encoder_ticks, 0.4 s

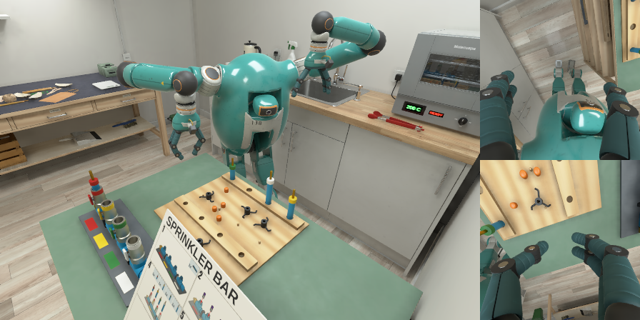R joints 66 99 -43 115 101 -95 119, 380 -407 184, 0 -7 -100, 12 -99 7, 34, tips 0 -26 145, 12 25 147, -12 25 146. L joints 122 61 -63 114 -55 101 -3, 325 97 331, 0 0 -100, 0 -100 0, 126, tips 0 75 145, 12 -74 147, -12 -74 147. Torso joints 469. Base. Camera 1146 -512 635, -79 31 -53, 35 94 2
2799,3177,1563,3353,3203,962,3402,34,0,-26,145,12,25,147,-12,25,146,3431,2737,1326,3347,1418,3201,2014,126,0,75,145,12,-74,147,-12,-74,147,469,0,0,2048

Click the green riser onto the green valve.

2846,3036,1555,3456,3172,924,3613,34,0,-26,144,12,25,147,-12,24,146,3431,2737,1326,3348,1418,3201,2014,126,0,75,145,12,-74,147,-12,-74,147,468,0,0,2048
